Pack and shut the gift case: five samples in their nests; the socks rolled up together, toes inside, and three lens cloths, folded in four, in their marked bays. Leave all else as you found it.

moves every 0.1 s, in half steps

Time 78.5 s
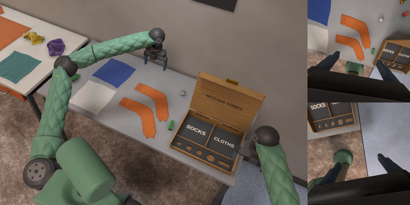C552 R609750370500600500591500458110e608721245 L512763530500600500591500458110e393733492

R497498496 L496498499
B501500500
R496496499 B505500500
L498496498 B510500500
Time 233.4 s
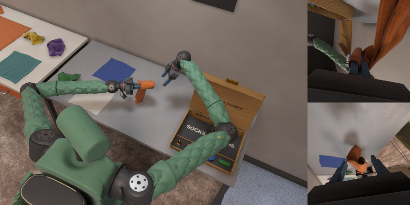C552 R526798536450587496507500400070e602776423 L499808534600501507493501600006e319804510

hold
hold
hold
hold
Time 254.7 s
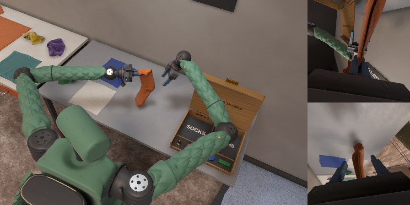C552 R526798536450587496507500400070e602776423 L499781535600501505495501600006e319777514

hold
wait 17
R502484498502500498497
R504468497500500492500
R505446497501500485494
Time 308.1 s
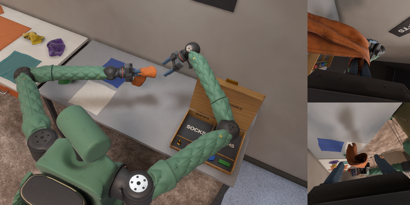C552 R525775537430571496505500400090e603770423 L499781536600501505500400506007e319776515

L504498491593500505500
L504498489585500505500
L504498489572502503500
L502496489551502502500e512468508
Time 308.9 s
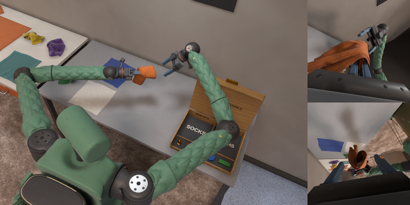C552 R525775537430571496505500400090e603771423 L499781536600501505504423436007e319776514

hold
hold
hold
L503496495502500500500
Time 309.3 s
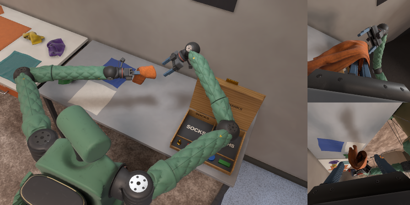C552 R525775537430571496505500400090e603771423 L499781536600501505504423437007e319776514

hold
L503498493
hold
hold
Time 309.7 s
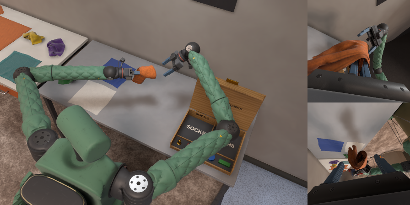C552 R525775537430571496505500400090e603771423 L499781536600501505503423436007e319776514

hold
hold
hold
hold
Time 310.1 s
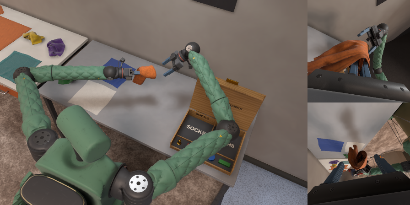C552 R525775537430571496505500400090e603771423 L499781536600501505503423436007e319776514

hold
hold
hold
hold
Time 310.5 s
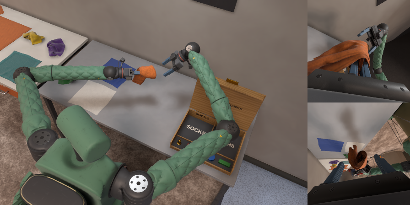C552 R525775537430571496505500400090e603771423 L499781536600501505503423436007e319776514

hold
hold
hold
hold
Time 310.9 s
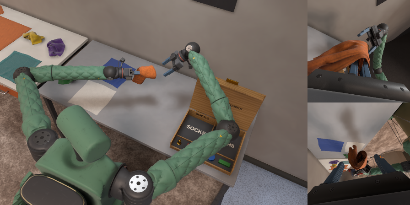C552 R525775537430571496505500400090e603771423 L499781536600501505503423436007e319776514

hold
L503496493506500501500
L503496493516500501500
L503498493535500503500
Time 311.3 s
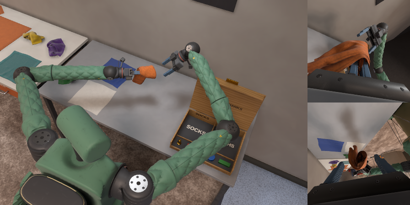C552 R525775537430571496505500400090e603771423 L499781536600501505504427432007e318776514

L503500495554500503500
L503496495572500503500
L503498493584502503500
L501496494593502505500
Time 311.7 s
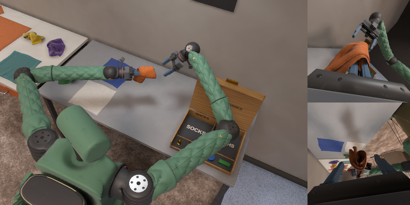C552 R525775537430571496505500400090e603771423 L499781536600501505505458409007e319777514

L501498496599500506500
L501498496597500504500
L502498498593500503500
L502496498582500503500
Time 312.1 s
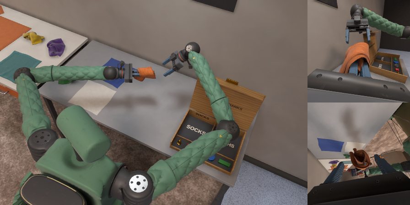C552 R525775537430571496505500400090e603771423 L499781535600501505504535406007e319777514

L502498498570500504500
L502498498556500503500
L502496498535500501500
L502496498516500501500
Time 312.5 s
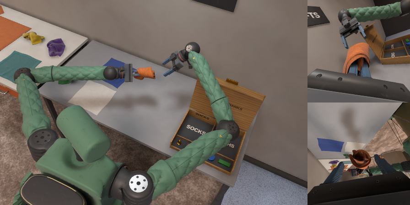C552 R525775537430571496505500400090e603771423 L499781536600500505503569427007e319778514

hold
hold
L501498496
hold
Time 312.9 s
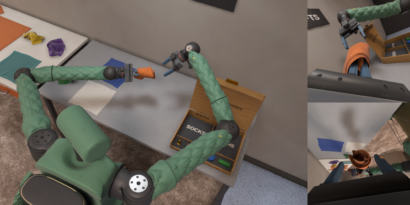C552 R525775537430571496505500400090e603771423 L499781536600501505503570429007e319778514

hold
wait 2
R497494496501500496500
R491490496500500490503
R483486495500500482500 L500498498502500500500
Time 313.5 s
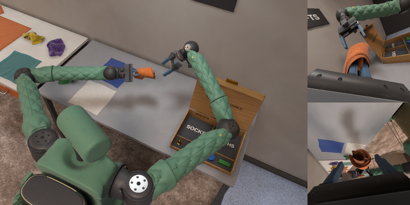C552 R524774537433574496505500400093e602769424 L499781536600501505503570429007e319778514

R479484496501500473500
R475480497502500469500 L499496496
R474480495503500467503
R473478495503500465500
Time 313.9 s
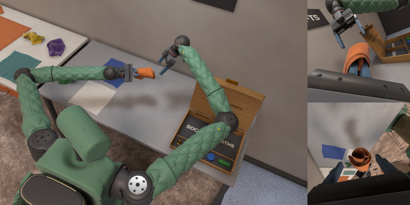C552 R519771537451587497505500400096e599759428 L499781536600500505503570429007e319778514

R476480495503500465500
R476482495501500467500
R476484495501500467504
R473490495503500467500
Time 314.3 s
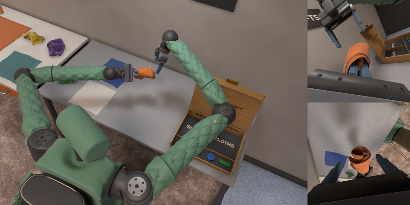C552 R514768536471596498505500400100e594748432 L499781536600500505503570429007e319778514

R466494495503500465500
R458508494501500467500
R456520493501500473500
R462524496502500479500 L502498498
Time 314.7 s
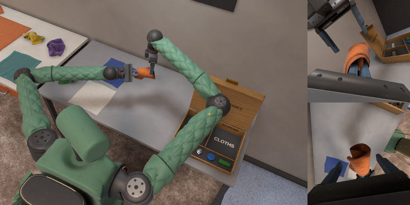C552 R505771536495600500505500400100e586739438 L498781536600500505503570429007e319778514

R476518495501500485500
hold
R499500496
hold
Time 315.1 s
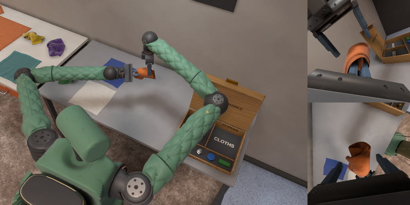C552 R503773536500600500505500400100e583738440 L499781536600500505503570429007e319778515

hold
hold
hold
hold
hold
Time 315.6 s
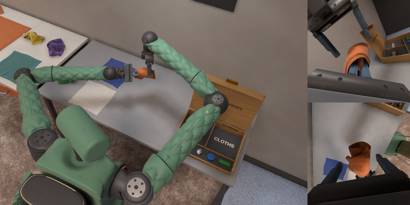C552 R503773536500600500505500400100e583738440 L499781536600500505503570429007e319778514

hold
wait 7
R501504496
R501514496
R501526496
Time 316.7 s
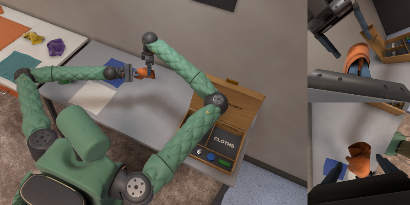C552 R503774536500600500505500400100e584739440 L499781536600500505503570429007e319778514

R502532498
R502536498e498522509
R499534496
R499526496
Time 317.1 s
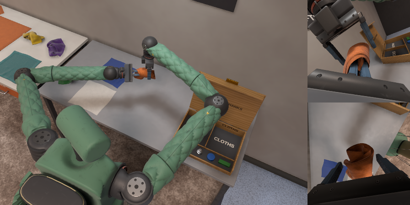C552 R503782536500600500505500400100e585742440 L499781536600500505503570429007e319778514

R501518496
R502508498
hold
hold
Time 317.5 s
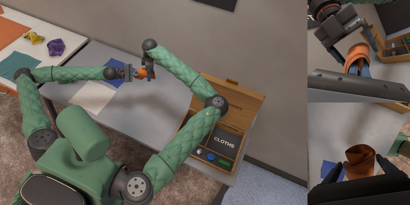C552 R503785536500600500505500400100e585744440 L499781536600500505503570429007e319778514

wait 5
R501496496500500500497
hold
hold
hold
R500498498502500500497
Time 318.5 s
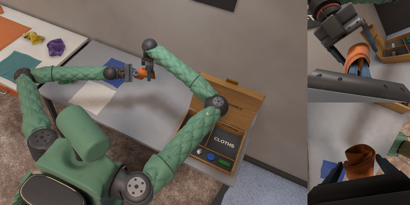C552 R503784536500600500505500400097e585743440 L499781536600500505503570429007e319778514

hold
R501498496500500500497
hold
R502496498500500500497
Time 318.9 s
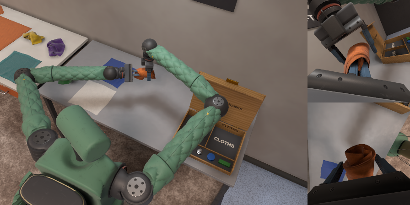C552 R503785536500600500505500400091e585743440 L499781536600500505503570429007e319778514

hold
R499496496500500500497
R501498496
R501498496500500500497
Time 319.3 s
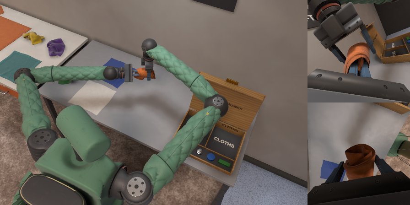C552 R503785536500600500505500400082e585743440 L499781536600500505503570429007e319778514

hold
R502496498500500500497
hold
R502496498500500500497
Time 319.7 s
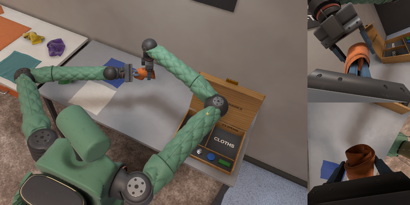C552 R503785536500600500505500400076e585743440 L499781536600500505503570429007e319778514

hold
R499498496502500500497
hold
R501496496500500500497
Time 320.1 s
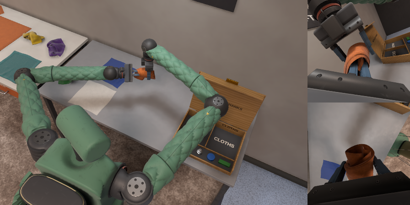C552 R502785536500600500505500400070e585743440 L499781536600500505503570429007e319778514

hold
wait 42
R502498498500500500497
hold
hold
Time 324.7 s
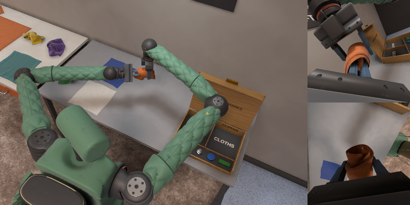C552 R503785536500600500505500400067e585743441 L499781536600500505503570429007e319778514

R499496496500500500497
hold
R501496496500500502497
hold
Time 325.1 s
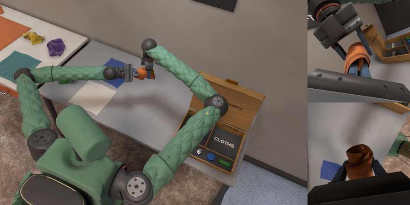C552 R502784536500600500505500400061e585743440 L499781536600500505503570429007e319778514

R502498498502500500497
hold
R500496498500500500500
R501496496500500500497
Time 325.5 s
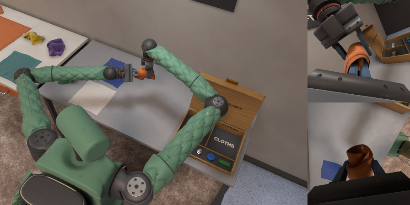C552 R503785536500600500505500400058e585743440 L499781536600500505503570429007e319778514

hold
R501498496500500500497
hold
R502496498500500500497
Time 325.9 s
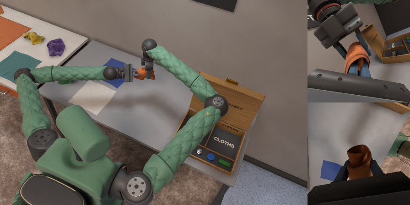C552 R503785536500600500505500400052e585743440 L499781536600500505503570429007e319778514

R502496498
R500496498500500500497
R499498496
R501498496500500500497
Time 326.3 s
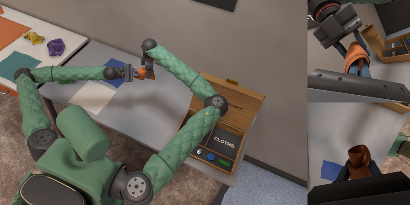C552 R502785536500600500505500400047e585743441 L499781536600500505503570429007e319778514

hold
R501496496500500500497
hold
R501496496500500500497
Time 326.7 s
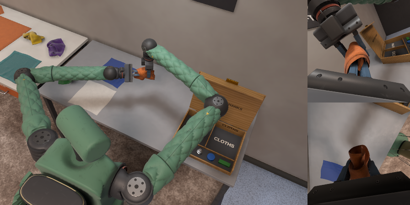C552 R503785536500600500505500400042e585743441 L499781535600500505503570429007e319778514

hold
R501496496500500502497
hold
R501498496500500500497
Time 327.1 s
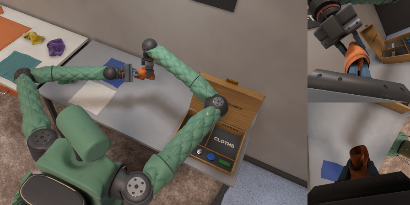C552 R503785536500600500505500400039e585744440 L499781535600500505503570429007e319778514

hold
R499496496500500500497
hold
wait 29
L502498498500498500506
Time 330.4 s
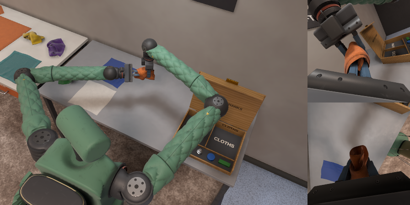C552 R503785536500600500505500400038e585743440 L499781535600500505503570429007e319778514

hold
hold
R499498496500498500497
hold
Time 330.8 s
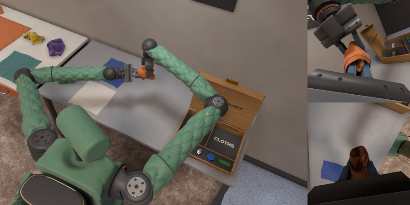C552 R503785536500600500505500400037e585743440 L498781535600500505504570429012e319779514

hold
R499496494500500500497
hold
R499496494500500500497
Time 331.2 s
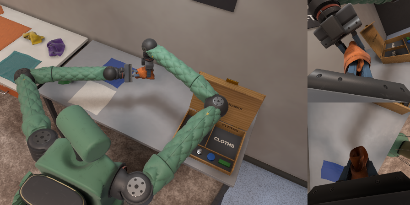C552 R503785536500600500505500400035e585743440 L498781535600500505504570429011e319779514

hold
R499498496500500502497
hold
R499496494500500500497
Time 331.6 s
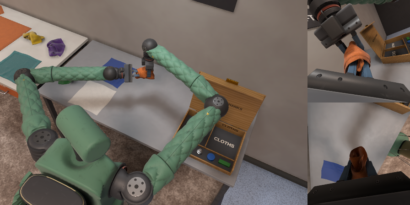C552 R503785536500600500505500400033e585744440 L498781535600500505504570429012e319779514

R497496495
R497496495500498500497
hold
hold
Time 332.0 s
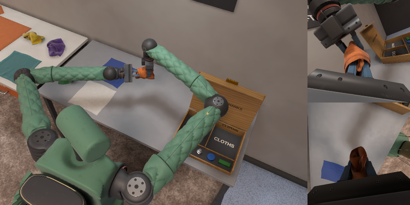C552 R503785536501600500505500400032e585743440 L498781535600500505504570429012e318779514

R501498494
R503498495498500502497
R505496495
R509496496500500500497
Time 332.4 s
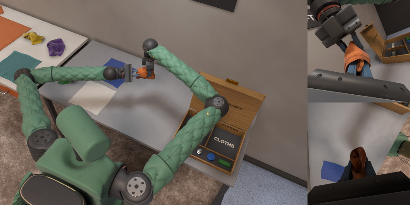C552 R504785536500600500505500400028e585744440 L499781535600500505504570429012e319779514

R511498496
R513498495500500500497
R516496497
R516496499500500500497
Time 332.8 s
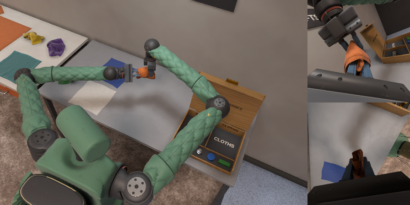C552 R507784536500600500505500400023e587744439 L499781536600500506504570429013e319779514

R514496497
R512498498500500500497
R509498496
R507498496500500500497
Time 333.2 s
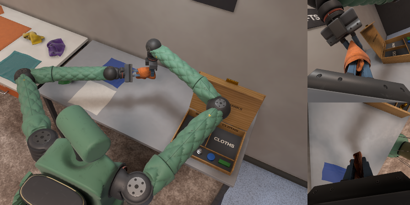C552 R509785536500600500505500400018e587744438 L499781536600500506504570429013e319779514

hold
R502496498500498500497
hold
R502496498500500500497
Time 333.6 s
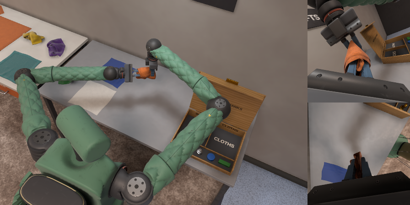C552 R509785536500600500506500400015e587744438 L499781536600500506504570429013e319779514

hold
R501496496500500500497
hold
R502496498502500500497
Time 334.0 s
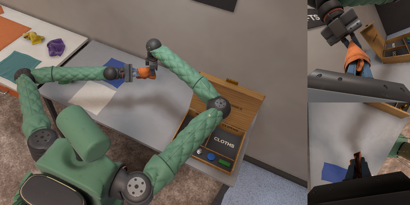C552 R509785536500600500505500400014e587744438 L499781536600500506504570429013e319779514

R502498498
hold
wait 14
R501496496500500500493
R501496496500500500493
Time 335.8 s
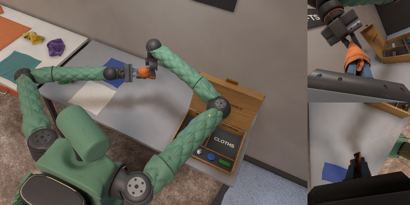C552 R509785536500600500505500400014e588744438 L499781536600500506504570429013e319779514

R502496498500500500493
R502496498500500500494
R502496498500500502494 L502496498500500500497
R501498496500500502494 L501496496500502500509
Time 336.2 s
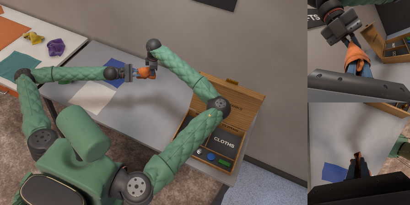C552 R509785536500600500505500400011e588744438 L499781536600500506504570429013e319779514

R503498495500500500500
hold
R502496498 L500498498
hold
hold
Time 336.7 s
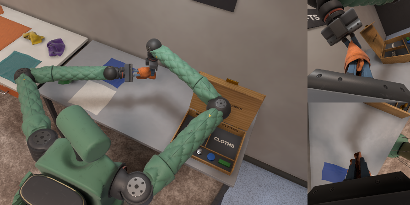C552 R509785536500600500505500400011e588744438 L499781536600500505503570429012e319778515

hold
hold
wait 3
L499498496500500502497
hold
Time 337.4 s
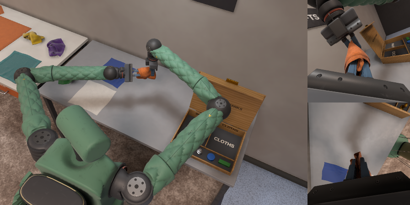C552 R509785536500600500505500400011e588744438 L499781536600501505503570429011e319777515

hold
L501496496
hold
L499496496502500500500
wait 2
